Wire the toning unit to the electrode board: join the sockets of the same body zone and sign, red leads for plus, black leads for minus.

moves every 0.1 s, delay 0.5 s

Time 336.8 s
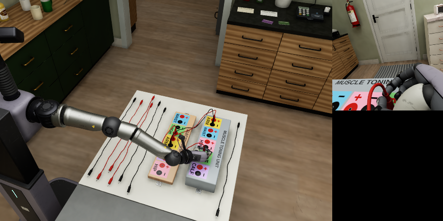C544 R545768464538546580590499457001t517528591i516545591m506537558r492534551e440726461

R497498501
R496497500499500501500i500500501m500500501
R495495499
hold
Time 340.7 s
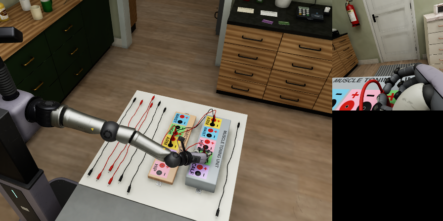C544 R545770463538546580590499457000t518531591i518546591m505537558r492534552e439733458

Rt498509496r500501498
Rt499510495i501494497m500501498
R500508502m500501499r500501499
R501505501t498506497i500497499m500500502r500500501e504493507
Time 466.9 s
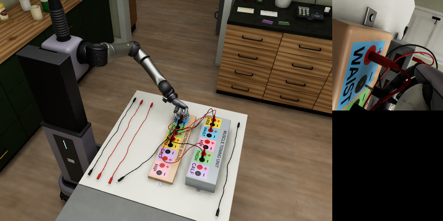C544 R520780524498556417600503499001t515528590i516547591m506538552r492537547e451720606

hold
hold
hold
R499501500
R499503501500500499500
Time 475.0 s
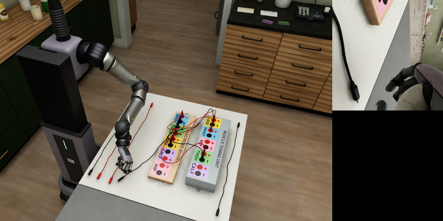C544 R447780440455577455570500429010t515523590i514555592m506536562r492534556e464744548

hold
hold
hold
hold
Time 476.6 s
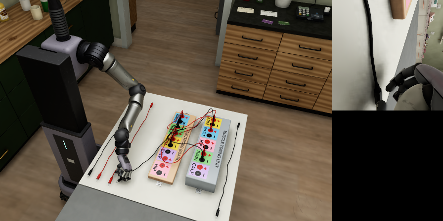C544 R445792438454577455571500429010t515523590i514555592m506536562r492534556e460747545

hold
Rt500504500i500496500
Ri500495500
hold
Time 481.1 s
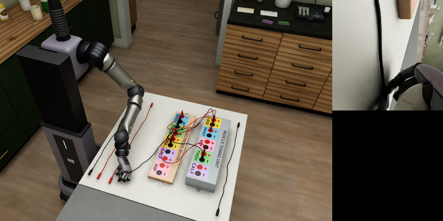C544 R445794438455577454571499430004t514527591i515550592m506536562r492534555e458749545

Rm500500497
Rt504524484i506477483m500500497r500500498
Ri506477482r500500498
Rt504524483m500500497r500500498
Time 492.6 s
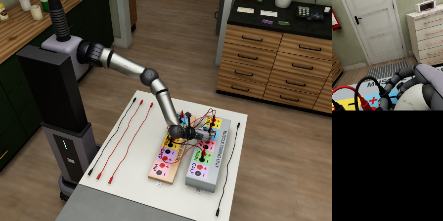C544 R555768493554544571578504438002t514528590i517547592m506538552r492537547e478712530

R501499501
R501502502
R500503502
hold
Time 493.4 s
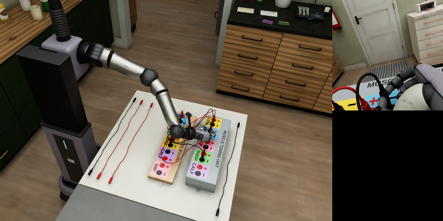C544 R555768493554544571578504438002t516528590i515547592m506538552r492536547e478712530

R501498500
R502499499
R503499498
R502500498
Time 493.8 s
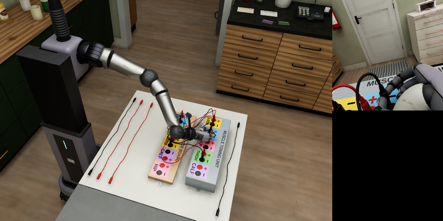C544 R555769493554544571578504438002t516528590i515547592m506538552r492536547e477714530

hold
hold
hold
hold
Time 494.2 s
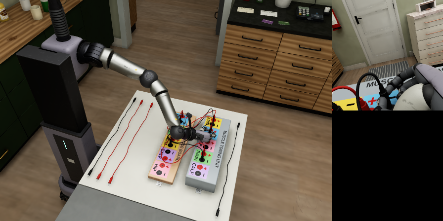C544 R556769493554544571578504438002t516528590i515547592m506538552r492536547e477714529

hold
R499500502t500511494
hold
R499501502
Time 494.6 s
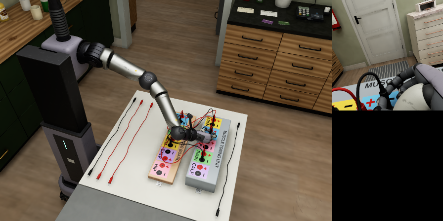C544 R556769492554544571578504438002t517528590i516547592m506538552r492536547e476716529

R498501502500500499500
R496501502499500499500
R495500502499500498500
R495500503498500499500t500512494i503488491
Rt500515492i503485489
Rt501517491i504483487
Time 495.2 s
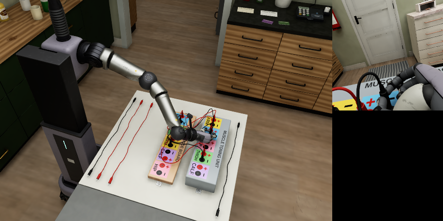C544 R556770492554544571578504438002t516528590i516546592m506538552r492536547e476716529

Rt501519489i504481485
Rt502522487i505480483
R498500501t502524484i505478480
hold
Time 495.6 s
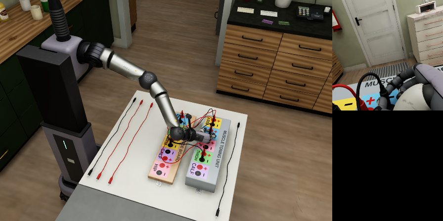C544 R556770493555544571578502438002t516528590i515547592m506538552r492536547e476716529

R498501502498500497500
R498503502494501492500
R498504502492501490500
R498505503
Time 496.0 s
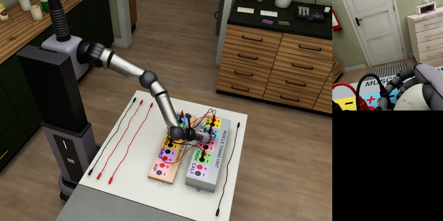C544 R555770493555545571578502438002t516528590i516547592m506538552r492536547e477715529

R498506503
R499508502
R499509502
hold
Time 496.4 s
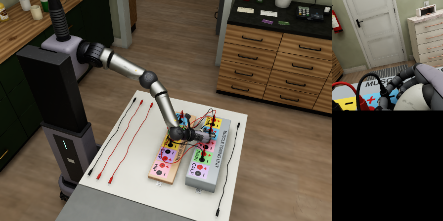C544 R555770493556544570578498438001t516529590i516547592m506538552r492536547e477716530

Rt502522485
hold
hold
R499500502500500500500
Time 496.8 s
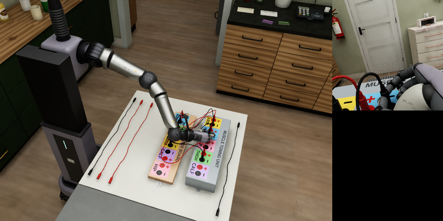C544 R555771493560544567577490438001t516529590i516547592m506538552r492536547e476718530

R499496502t501517490i504482486
R499495502t500506497i501493496
Rt500499500i500501500
Rt500498500i500502500
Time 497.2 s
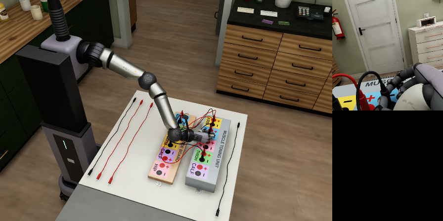C544 R555772493560544567577489438001t516529590i516547592m506538552r492536547e476719530

Rt500497500i500503500
R499497501t501496500i500503500
Rt499495500i499506499m500499504r500499504
Rt499498500m500499505r500498505
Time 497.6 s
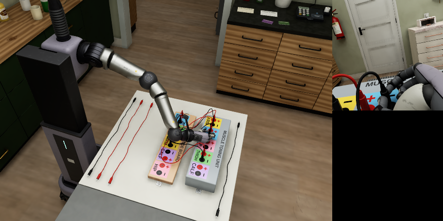C544 R555771493560544567577490438001t516529590i516547592m506538552r492536547e476717531

Ri499503500m500500505r500498506
Rm499500505r500499504
R499498501501500500500m499500504r500500503
R499495501505499500500t499501501m500499504r500500502
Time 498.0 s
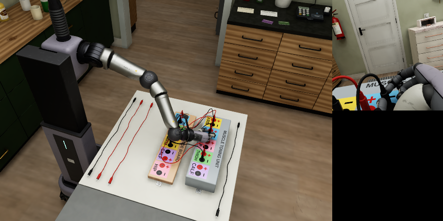C544 R555771493560544567577490438007t516525590i515551592m506538552r492536547e477716531

R499492500509497501500m500500501
R498490500511496501500m500500501r500500501
R498490500511495502500m500500501
R498492500508496501500
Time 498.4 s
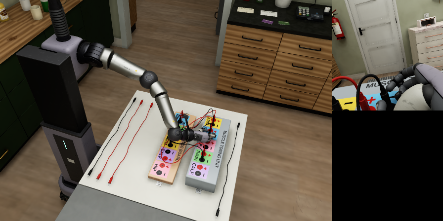C544 R555771493560544567577490438011t515523590i514555592m505538558r492534553e477716531

hold
hold
R499499502501500500500
R499499502
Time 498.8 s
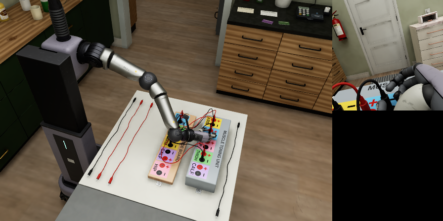C544 R555769493558539572579495439010t514524591i514556592m505537561r492534555e476718529

hold
R500498502
R501497503
R501497504t500504500i500495500
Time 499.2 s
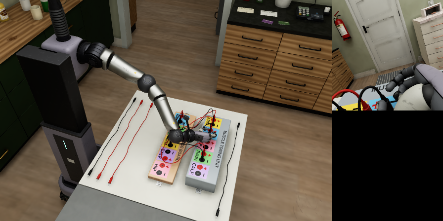C544 R555767493555534576581500442009t514524591i514556592m505537562r492534555e474719527

hold
Ri501495500
Rt500502500i500495500
Ri500496500
Rt500498499i500499499
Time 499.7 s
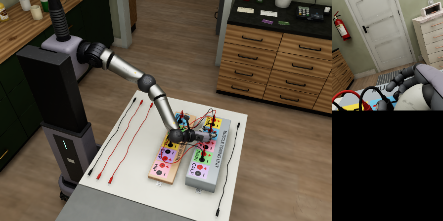C544 R555767493555534576581500441009t514524591i514555592m505537562r492534555e474719527

Rt501502498i501495498m500500499r500500499
Rt501509495i502490494m500500497r500500498
Rt502514493i503486492r500500497
Rt500501500i500499500m500500501r500500501
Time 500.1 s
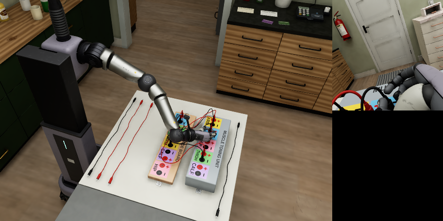C544 R555766494555534576581500441002t514528591i515549592m505537562r492534555e475719527

Rt501506498i501495498m500500501r500501500
Rt501511495i502490494m500500498r500501498
R499500501t501510496i502491495
R498502501t501507497i501493496
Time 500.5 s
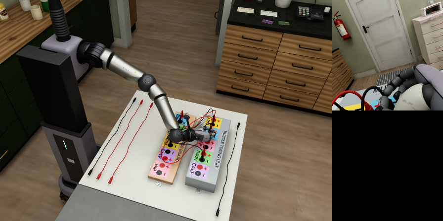C544 R555766494555534576581500441000t515530589i516544590m505537560r492534554e475719527

R497503500t500505498i501495498m500500497r500500498
R497505499t500504499i501496499r500500498
R497506500t500503499i500497499m500500497r500500498
R498507501t500502499i500497499m500501498r500501498
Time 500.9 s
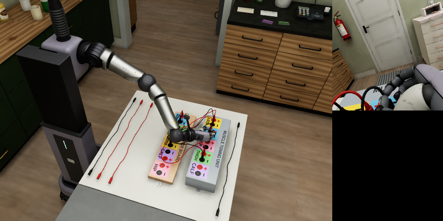C544 R555766494555534576581500441000t515531589i516544591m505537559r492535553e475719527

R499508501m500501500r500500499
R499508502t499502500i501497499m500500502r500500501
R499508502t499502500i500498499m500499503r500499502
R499510502m500499503r500499503
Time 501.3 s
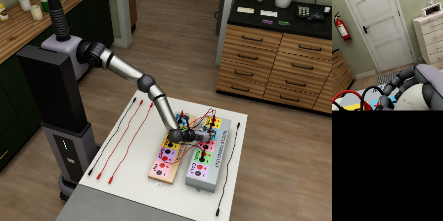C544 R555767493555533576581500441000t515531590i516544592m505537556r492535550e474720527

R499511502
R498512503t499502500m500500502r500500502
R498512503
R497513502r500500501
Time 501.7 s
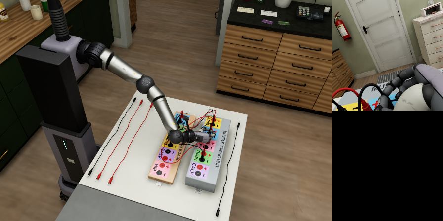C544 R555768493555533576581500441000t516530590i516545592m505537556r492535549e473721526

R498513501m500500501r500500501
R499514500i500499500
hold
R500511502t500502499
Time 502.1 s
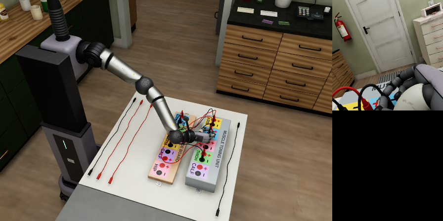C544 R555768494556533576581499441000t515529591i516545591m506536559r492534552e472722526

hold
R499511503i500498501
Rt499504498i500496500
Rt500506498i501495499m500500498r500500498
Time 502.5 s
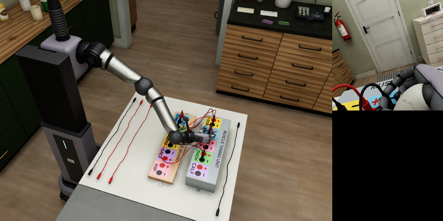C544 R555769493555533576581499441000t515529591i516545591m506536560r492534553e472723525

Rm500500497
Rt500505498i500496499r500500498
R499509503t499504499i499497500
R499505502t500501500i500499500m500500501
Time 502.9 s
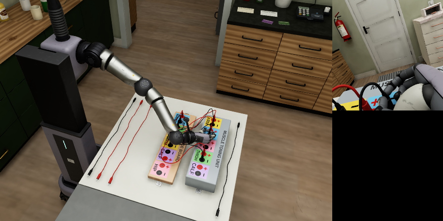C544 R555769493556533576581499441000t515529591i516545590m506536560r492534553e471724524

R499501502500500500500t500499500i500501500r500500501
R499500501t500498500i500502500
R498497500t500496500i500504501m500500501
R494489496t500496500i500505501
R490478490t499494500i499510501m500500502r500500502
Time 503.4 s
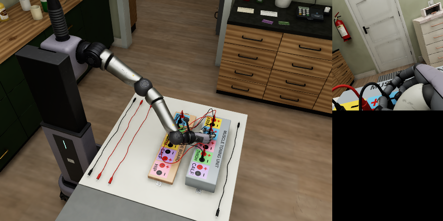C544 R555769493556533576581499441000t516529591i516544590m506536557r492534551e471724524

R488462488498500501500t499498500i499507501m500500503
R487452487495500502500i499504501r500500502e516444499
R481455484493500503500i499501500r500500502e509426484
R473467482492499504500m500500501e494421465
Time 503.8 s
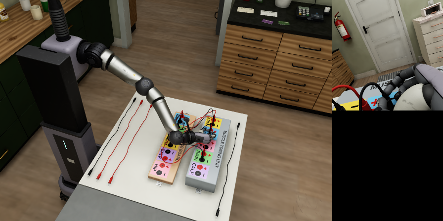C544 R556769493555533576581499441002t516527591i516546590m506536558r492534552e472723525

R468477486491498505500e486431466
R462484487489497506500
R455490486485496508500
R450495485482496509500
